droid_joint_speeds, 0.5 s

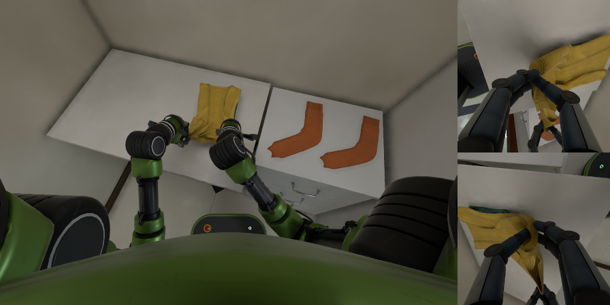R joints -46 -5 129 -42 -81 -139, 433 -9 922, 31 -2 -95, -95 8 -31, 1, tips 0 -11 147, 12 6 148, -12 6 147. L joints -2 -17 140 18 -67 162, 442 162 929, 30 -12 -95, 88 -35 32, 0, tips 0 5 146, 12 1 146, -12 -6 148. Torso joints 590. Base. Camera 91 0 1572, 40 0 -91, 0 -100 0

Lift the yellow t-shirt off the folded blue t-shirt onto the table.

[-0.17, -0.23, -0.18, -0.23, 0.27, 0.41, 1.00, 0.000, 0.000, 0.000, 0.000, 0.000, 0.000, 0.000, 0.000, 0.000, 0.06, -0.33, -0.20, 0.27, 0.56, -0.36, 1.00, 0.000, 0.000, 0.000, 0.000, 0.000, 0.000, 0.000, 0.000, 0.000, 0.000, 0.000, 0.000, 0.000]
